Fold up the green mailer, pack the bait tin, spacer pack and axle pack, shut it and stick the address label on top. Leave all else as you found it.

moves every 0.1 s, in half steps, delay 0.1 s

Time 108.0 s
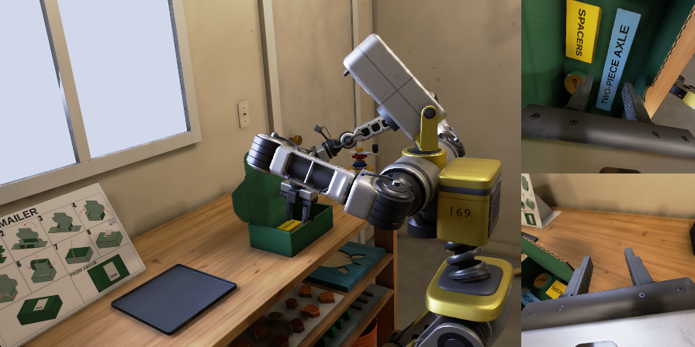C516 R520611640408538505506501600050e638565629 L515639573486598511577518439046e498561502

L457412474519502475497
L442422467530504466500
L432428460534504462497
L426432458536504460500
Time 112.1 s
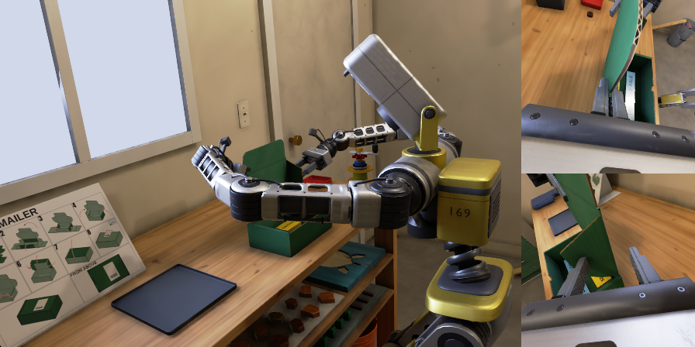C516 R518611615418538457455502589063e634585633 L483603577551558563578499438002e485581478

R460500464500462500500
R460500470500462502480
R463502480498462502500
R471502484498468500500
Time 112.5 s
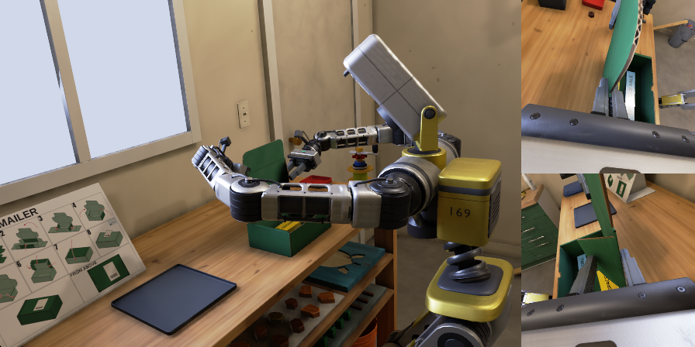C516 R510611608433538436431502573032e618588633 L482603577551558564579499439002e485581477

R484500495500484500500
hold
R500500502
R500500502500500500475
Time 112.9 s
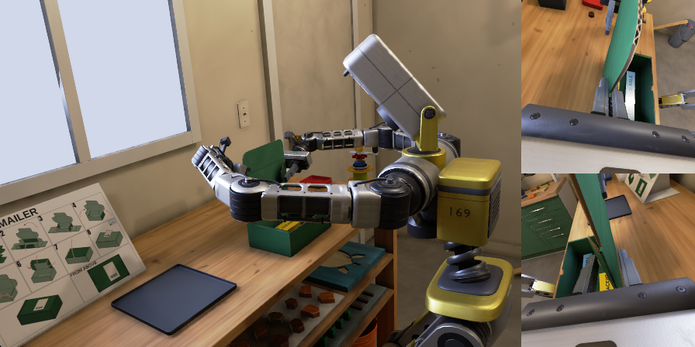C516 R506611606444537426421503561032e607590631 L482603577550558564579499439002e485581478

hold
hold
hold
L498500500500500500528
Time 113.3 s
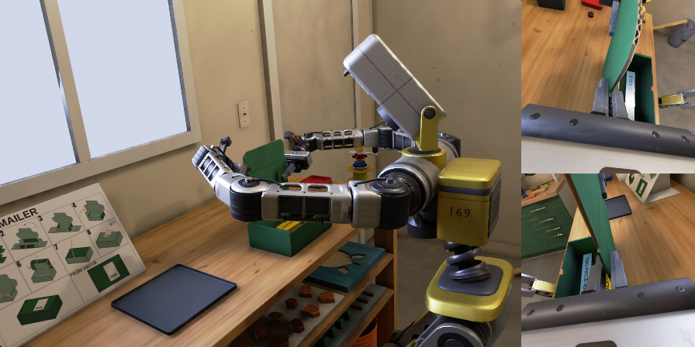C516 R506611606444537426421502561009e607590631 L483603577551558564579499438002e485581478

R498500500500502500497 L498498498
L489502487502494500540
R500500500 L470508462502480498500
L453516441502468496506
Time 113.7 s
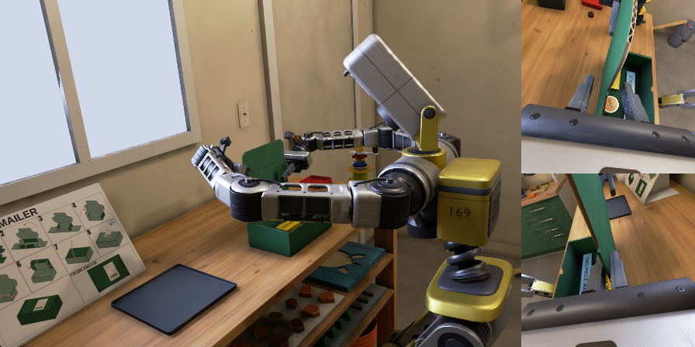C516 R506611606444537426421502561008e607590631 L482603577551558564579499439043e485581476

L448516435502462498500
L451516439502462498500e509500412
L455514441502462498500
L457514445502464498500
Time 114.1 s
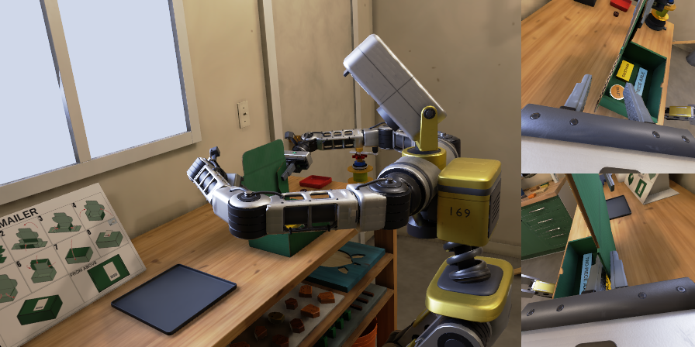C516 R506611606444537426421502561008e607590631 L472607564533556576592498462050e486583458

L459516450502464500500
L460516460502462500500
L465514480502462500500
L470512500502462502500
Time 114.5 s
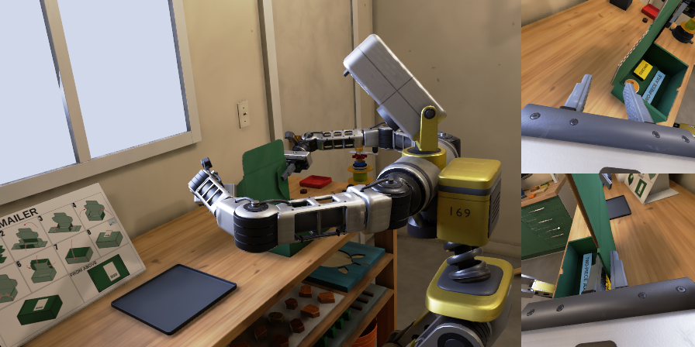C516 R506611606444537426421502561008e608590631 L463610554511554583599498488050e489583443

L475512515502462502500
L477510521502462500500
L479510525502464500500e497462520
L483508521502470500500e497460524
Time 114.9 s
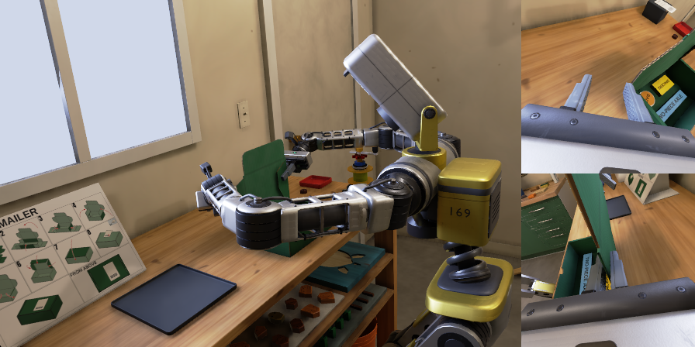C516 R506611606444537426421502561008e608590631 L457613555487553584599499516050e490580442

L491504512502482500500
hold
hold
hold
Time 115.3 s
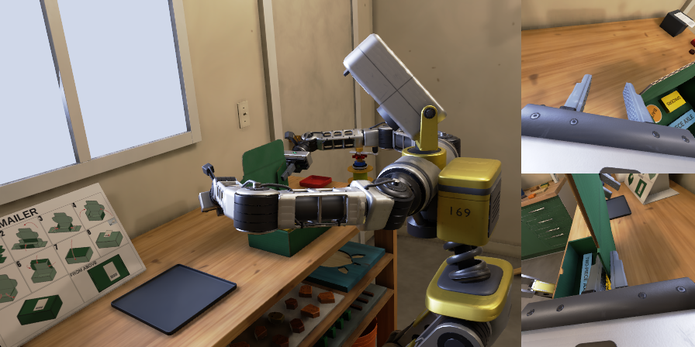C516 R506611606444537426421502561008e607590631 L455614558475552582595499530050e490575445

L506498502500504500505
L516498503500506500500
L534498494500506500500
L551498483500506500507
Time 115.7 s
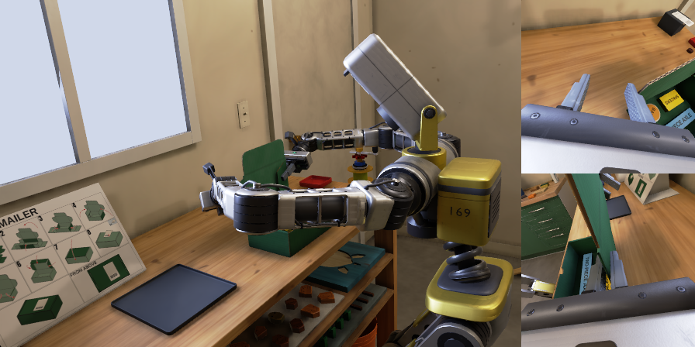C516 R506611606444537426421502561008e608590631 L456613559477552582596499528055e490575445

L563498490500512500500
L564498506500522500509
L551500517500530500500
L537500520500536500504
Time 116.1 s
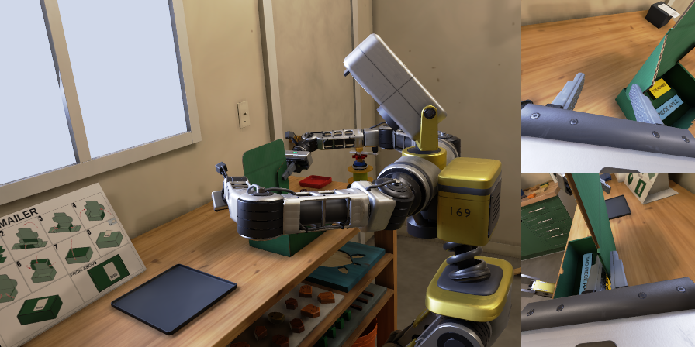C516 R507611607444537426421502561008e608590631 L466613556482552584598499522070e491576440

L532502528500540498500
L532502534502540498497
L532500540502540500500
L532500542502540500493
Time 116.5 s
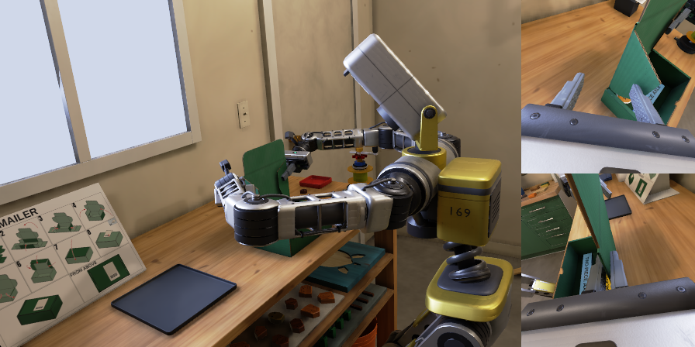C516 R506611606444537426421502561008e608590631 L475613562508551585600498492070e489581445

L532500544500540500500
L530500544500538500489
L528500544500538500500
L523500545502538500480
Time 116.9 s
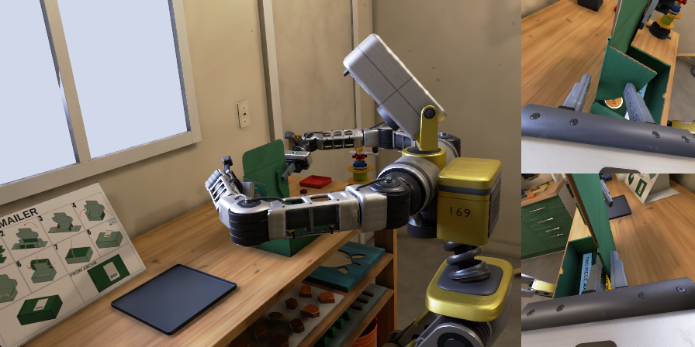C516 R506611606444537426421502561008e607590631 L480613570530551581594498467052e485586458

L514500543502538500500
L508502537500536500500
L501502522500522500500
hold
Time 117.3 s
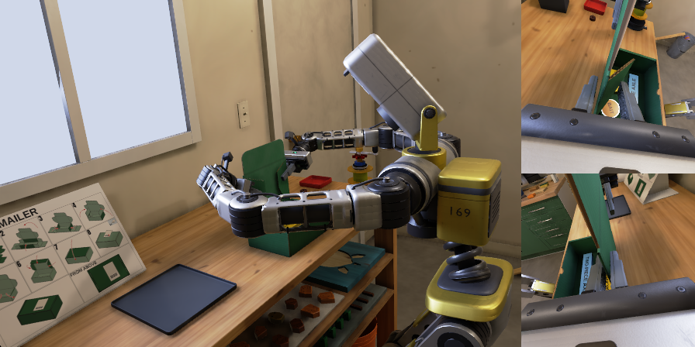C516 R506611606443537426421502562008e608590631 L484613579554550568579498439032e485589476

hold
L498500500500498500474
L498500500
hold
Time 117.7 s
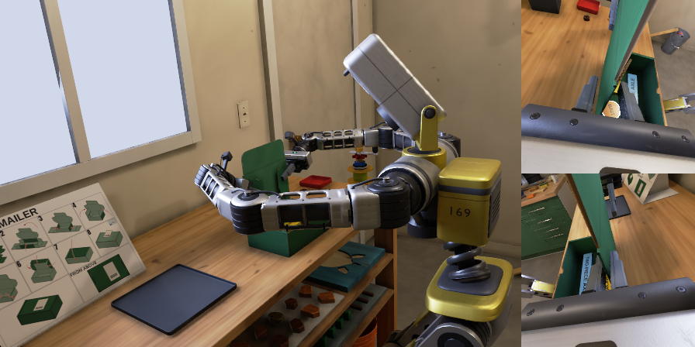C516 R506611606443537426421502562008e608590631 L485613580556550566577498436021e485589479

hold
R500500500502500500500 L500500500500498502500
R506500496508500506500 L504500496506498508500
R513502491513500515500 L510502493511498515506
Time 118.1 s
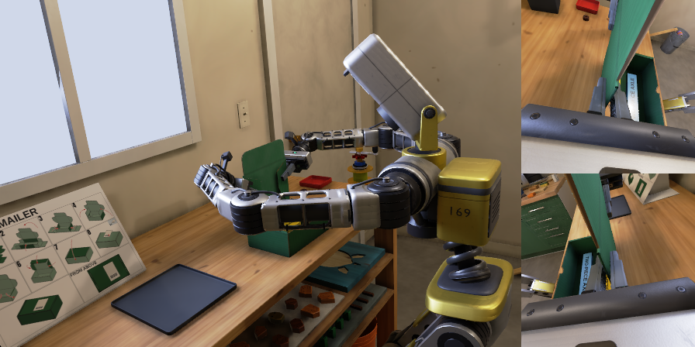C516 R506611606444537426421501561008e607590631 L485613580556550566577499436008e485589479

R519502487517502521500 L515504487517498521500e497500452
R521504485521500525500 L515504483521498525513e499502442
R523506483522500527500 L508504470522498529500e502508432
R523508481522500529500 L496506458524498529504e504508428
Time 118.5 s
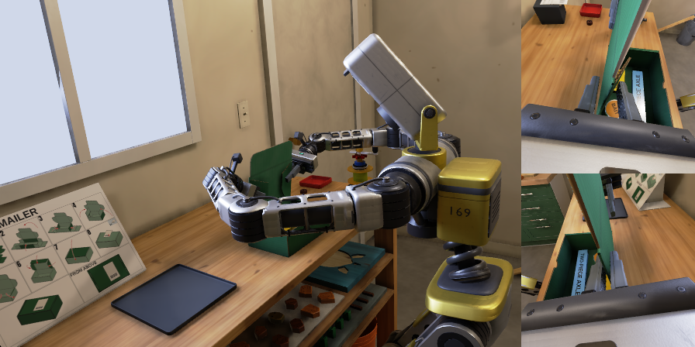C516 R510612603437537432423480560008e615590633 L488614577547549573576519438028e484590470

R523512481522498529500e544510502 L487510443524500527500
R523514483522498529500e542512500 L482510437522500527504
R521516483522498529500e536512500 L478512435522500529500
R521518485522500529500 L478510437518500527510
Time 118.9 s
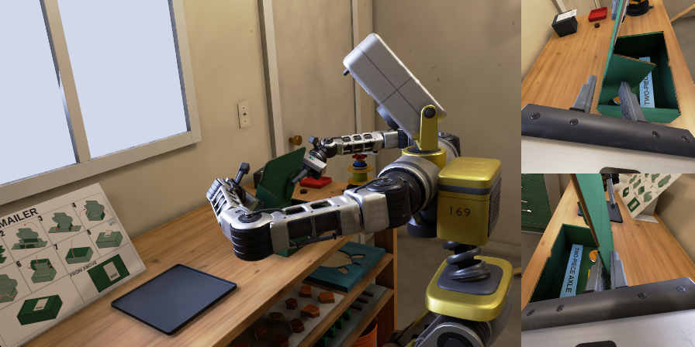C516 R514613600430534437429457556008e625592633 L485615566538545581570542443036e486592453

R519518487522500527500 L491484455499498516500
R519520489522498527500 L505454478476496505510
R517520491519498525500 L515442489462492500500
R512518493517500521500 L515440489460490500510
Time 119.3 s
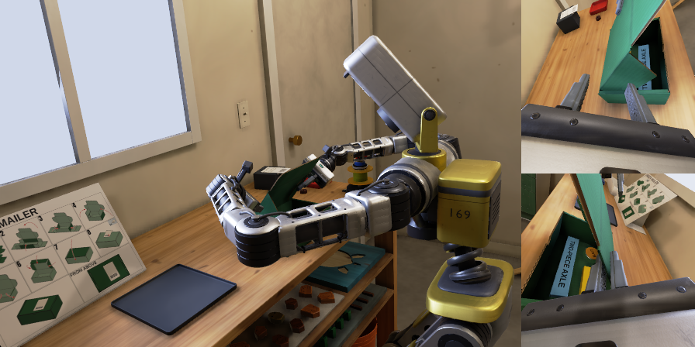C516 R519617596423528442442432545008e632596633 L484610556530553579565549442056e489590444

L515440489460490498500
R502504500502500504500 L515440491462490498509
R500502502500500500500 L520448499462492498500
L529458510464492498500
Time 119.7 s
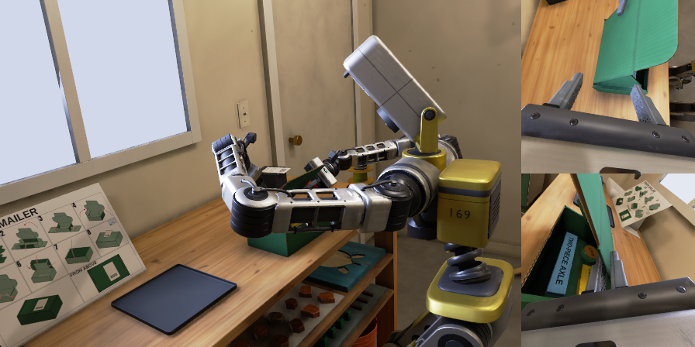C516 R520619595421525444448426541008e635599632 L487598554525573564570531436075e488577450

L548476535466492500500e500440574
L563490558468492500500e505440590
L572502570468492498500
L574506574470492498500
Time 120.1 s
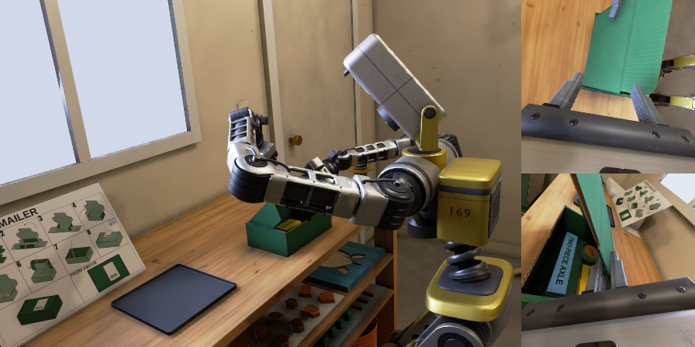C516 R520619595421525444447426541008e635599632 L498593562523586545574514434075e488565465

L574506576472494500500
L570506570472494500500
L546504545482496499500
hold
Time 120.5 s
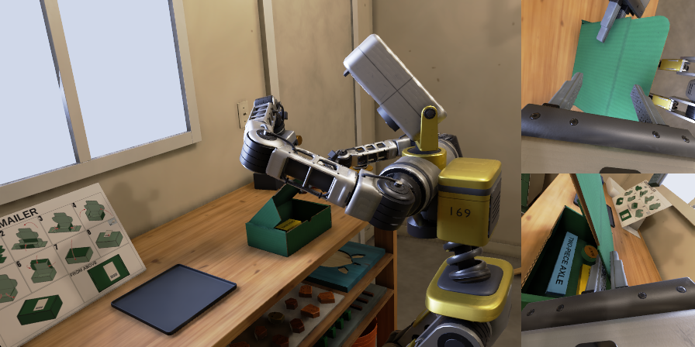C516 R520619595421525444447426541008e635599632 L513594577521594526577500437075e494557490

hold
hold
L512520493502504500500
L523540483502506500500
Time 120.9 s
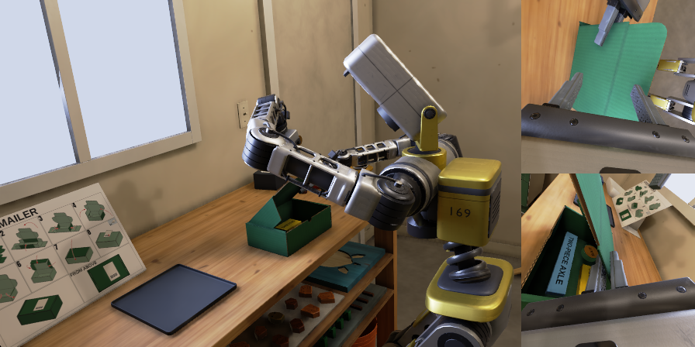C516 R520619595421525444447426541008e635599632 L514595578522594526577500437075e495557493

L523552481
L519558485e487516481
R500500502500500502500 L511564491506500506500e489514483
R500498500500500504500 L500566498509500513500e489514483
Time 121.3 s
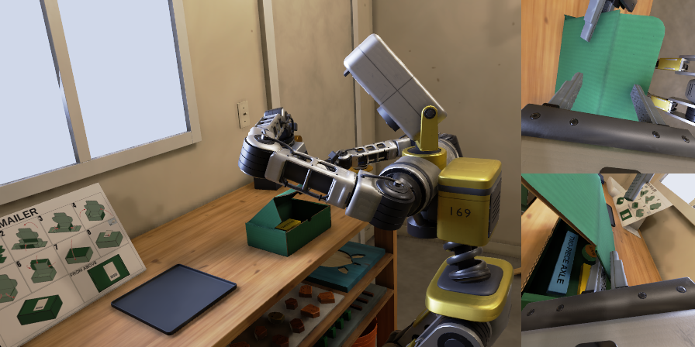C516 R520620595421525444447425540008e635599632 L519605574522594527576501435075e493560489

R502500498502500504500 L490562507513500515500e493512490
R504500496504500506500 L479554515513500515500e494514496
R506504494506500508500 L477544519511500515500
R506506494505500510500 L477534519509500515500
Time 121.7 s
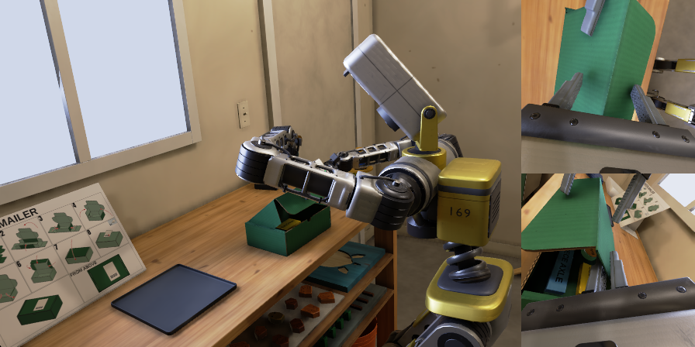C516 R520621595420524446451422538008e636600632 L517617576514593535575513435075e491562487

R506508492507498510500 L481526515509500513500
R506508492507498512500 L485522511508500508500
R509512490509498515500 L492522506508500508500
R509514490513498517500 L498524500507500510500
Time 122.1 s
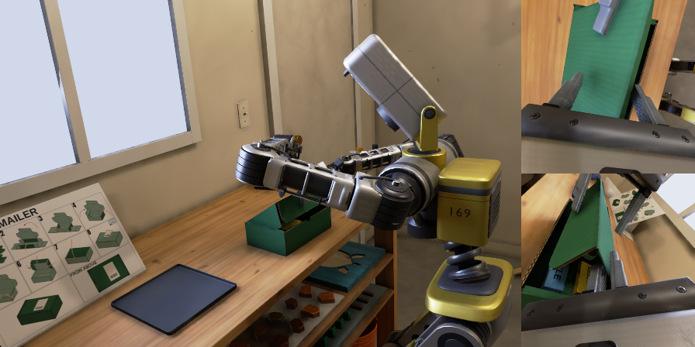C516 R521622595417520447458416534008e638603631 L514622578508592539574521436075e491564487

R509518490515496521500 L504528496508500508500
R509518490515496521500 L506528494504500504496
R506514492509498513500 L509518490494498494500
L511504489485498483508
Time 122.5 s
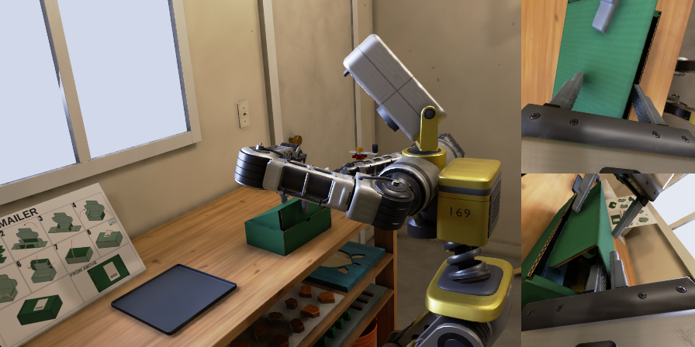C516 R523626594415515449470408524008e640608629 L516627577505591542573526437072e490566486

L513498489479500477500
L510494493479500477500
L510498493485502483500
hold
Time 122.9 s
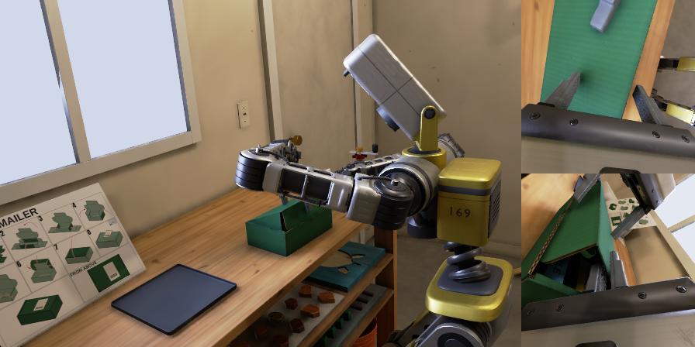C516 R523626593416514448470408523008e641609628 L517626575518594530576506435082e490568489

hold
hold
R500502506500502502510 L504504498498500498500
R503500512502500500516
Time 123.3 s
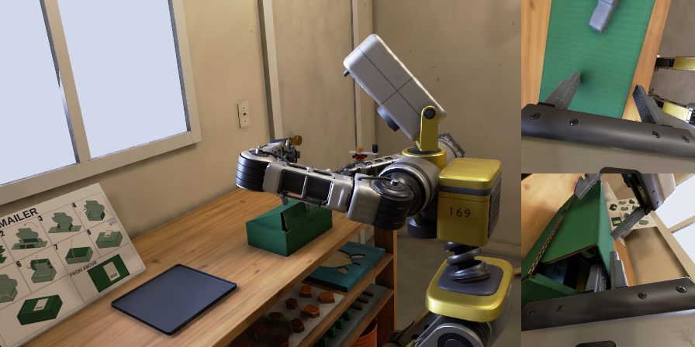C516 R523626593416514448470407523011e641609628 L517626575519594529576505435082e490568489

R517500525508500494500
R528500536519500487506
R532500540529498480500
R532500540540496472504 L502506498498500500510
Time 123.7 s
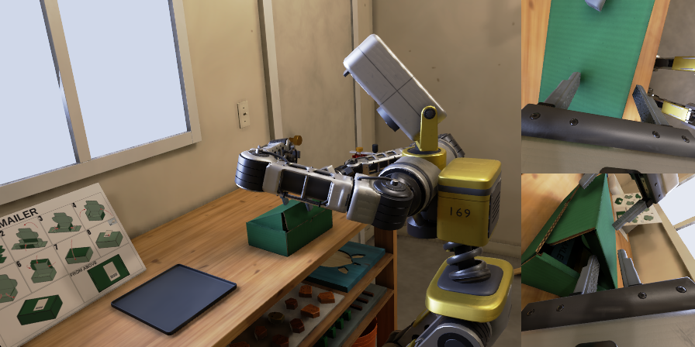C516 R527626597417521449466407517030e644605629 L518626575520594529576504435082e490568489

R530504538546498471500 L504516496492500506500
R528502534546498473503 L506524496485500511500
R522486529539500478500 L506532496479500517500
R519468525531504484500 L504532496479498517500
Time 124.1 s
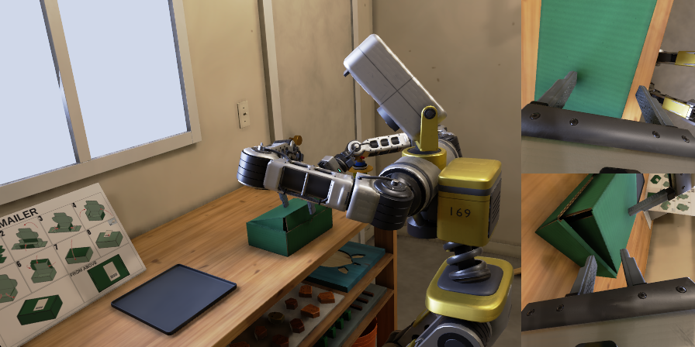C516 R534626606426554461447417485037e646594630 L519629574514596523576504435092e491567492

R515458521523506491500 L502532498479498517500
R511458515516506497500 L502530498481500515500e524488543
R506472508 L500522500487500509500
R502490502502502500503 L500514502494500504500
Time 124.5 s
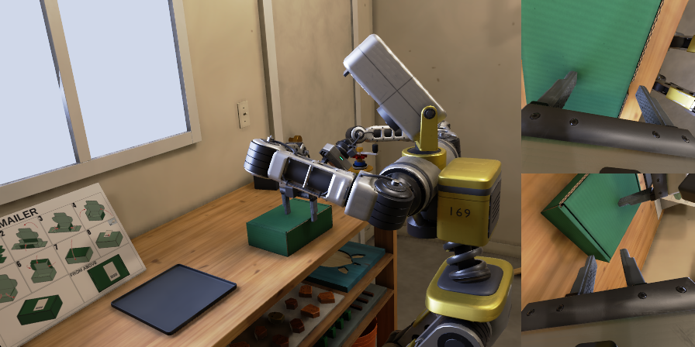C516 R537618610428564473441423475037e648589630 L519635574502600509576504435092e495565501

L500510500496500502500
hold
R498502500500500500500
hold
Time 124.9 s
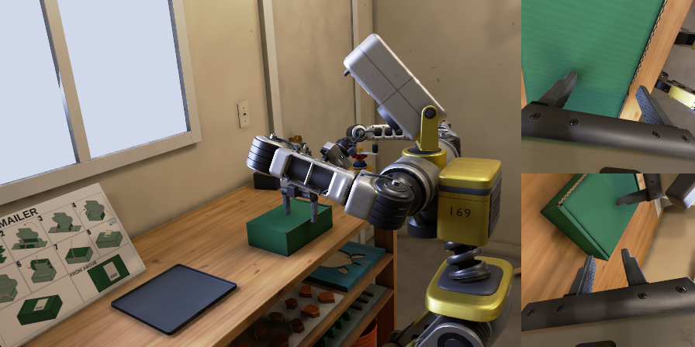C516 R537617610428564473441423475040e648589630 L519635574499600507576505435092e497564503

hold
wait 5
R475492553506522504500 L496478500
R452482605511544511500 L490450497498500496484
R445478627513554513500e473492509 L468446494
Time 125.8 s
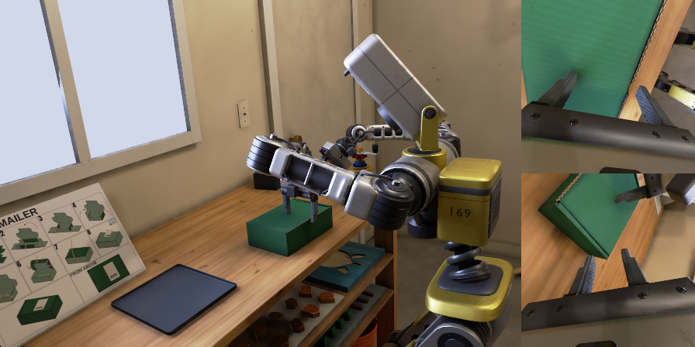C516 R535617614426563479441423477040e647589630 L519634573499600507576505435092e497563503

R449478627513556515500e469492508 L447464489498500498470
R456480632513558515500e465494508 L427482486496502500500
R466484636515560515500e463504508 L417492483496502500481e491506487
R474486637515560515500 L413494483496500502500e487510479
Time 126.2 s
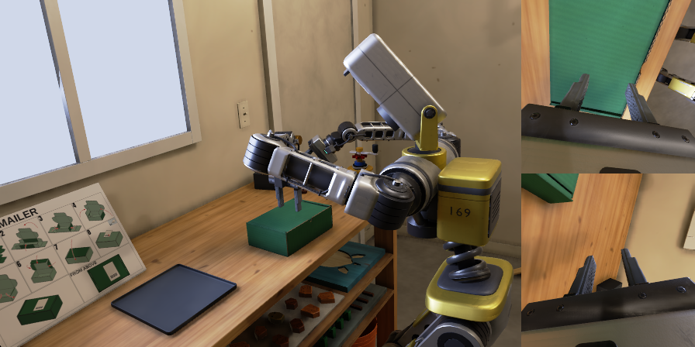C516 R524613641419556516442418494040e641588632 L509625572501600506575503434057e495561498

R482490635515562517500 L411494483498500502481e487512481
R492498636517566517500 L413496483496500500500
R503504630517564517500 L417496483496500500481
R508506601513552513500 L437496486
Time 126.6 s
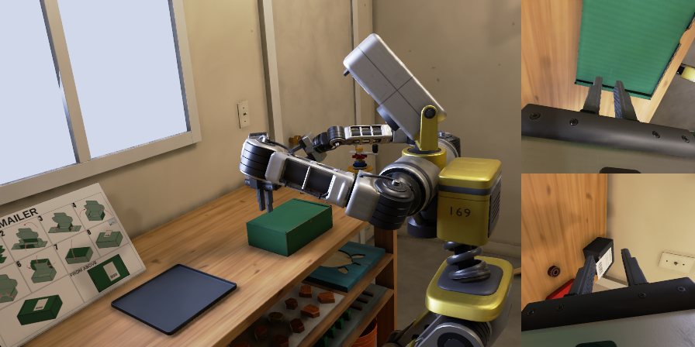C516 R521611669430544556452413508040e631591633 L490624568501600503575501434019e493564495

R508506569509536511500 L457496490498502502500
R509506551508528508500 L468496492
R509508547506526506500 L468498494
R505508544506524504500e466480500 L468500494
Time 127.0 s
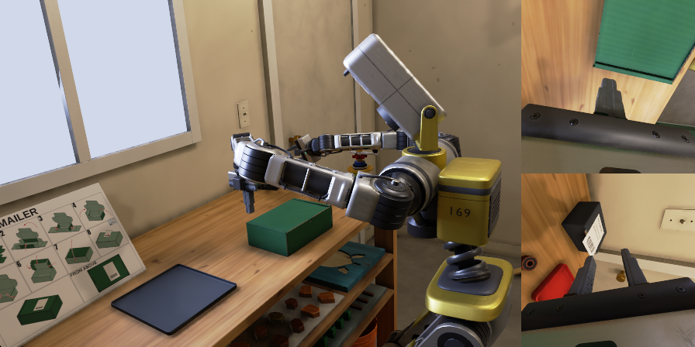C516 R522612686446534577463408514040e623595633 L479623566500600501575500433000e492565494

R504506536506520504500e472460500 L474500495
R505498520e484468501
Re496490500 L498498500
hold
